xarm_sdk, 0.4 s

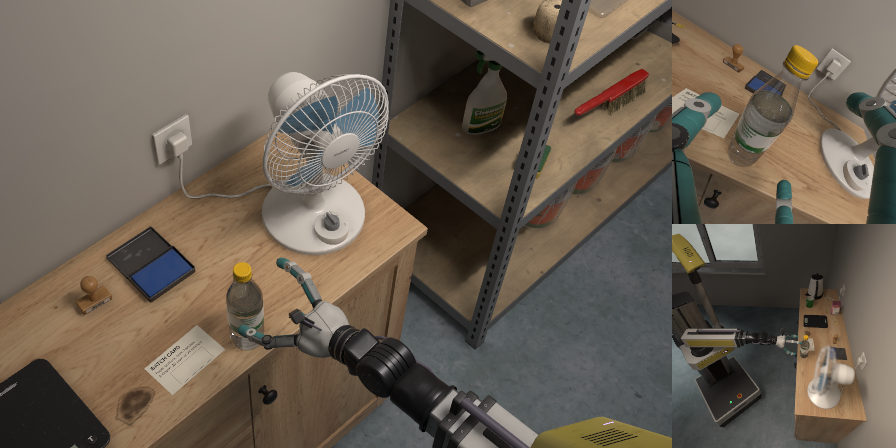R 499 519 154, 62 73 -29, 76 -65 -1, 130, tips 0 -73 147, 63 36 147, -63 37 147. Camera -352 446 1464, 62 -1 -79, 2 -100 4
arm.set_servo_cartesian([499.1, 519.5, 154.4, -178.8, -73.4, 48.2])
arm.set_gripper_position(778)
arm.move_thumb(0.0, -73.1, 146.7)
arm.move_index(63.1, 36.5, 146.9)
arm.move_middle(-63.1, 36.6, 146.9)

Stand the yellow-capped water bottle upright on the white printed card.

arm.set_servo_cartesian([499.1, 518.8, 110.7, -178.8, -74.4, 48.2])
arm.move_thumb(0.0, -72.9, 147.2)
arm.move_index(63.3, 36.3, 147.0)
arm.move_middle(-63.3, 36.4, 147.0)
